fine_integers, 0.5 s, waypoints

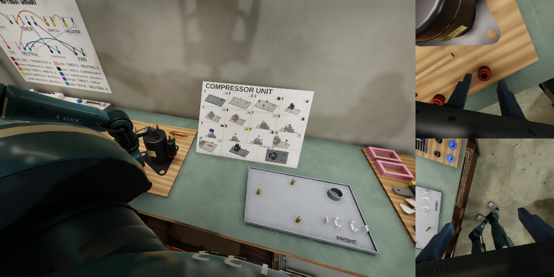R 368 -331 281, -1 0 -100, -57 -82 0, 110. L 224 481 68, 0 0 -100, -30 -96 0, 44. Base. Head 41 41. Camera 93 55 554, 57 49 -66, 65 -76 0
36805,-33072,28079,29985,-9348,-93,11000,22398,48095,6784,31046,-4709,58,4429,0,0,0,7070,7204

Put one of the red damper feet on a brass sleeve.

36813,-33063,28084,29983,-9347,-93,11000,22384,48122,2629,31047,-4708,55,4429,-16,9,0,7063,7202
